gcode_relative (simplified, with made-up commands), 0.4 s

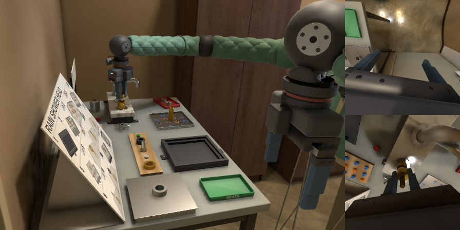R 882 -330 110, 0 0 -100, -57 -82 1, 26. L 560 469 252, 0 0 -100, 0 100 0, 110. Base. Camera 784 811 493, -10 -92 -38, -99 9 5

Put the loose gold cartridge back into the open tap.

T1 G91 G1 X0.7 Y-0.5 Z-1.3 A0.0 B0.0 C0.0 S0.0
